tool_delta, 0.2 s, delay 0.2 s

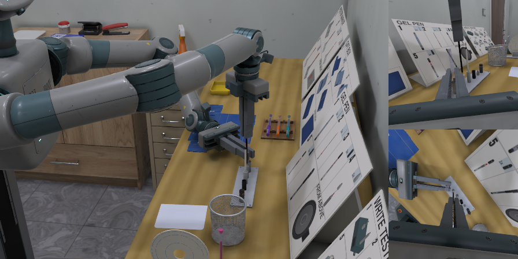R 116 674 1277, 0 100 0, 56 0 -83, 4. L 123 763 1312, 56 1 -83, -83 0 -56, 10. Base. Camera 828, -2 46 89, 100 4 0

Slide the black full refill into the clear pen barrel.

R500500410500500500496 L500500500500500500490 B500500500
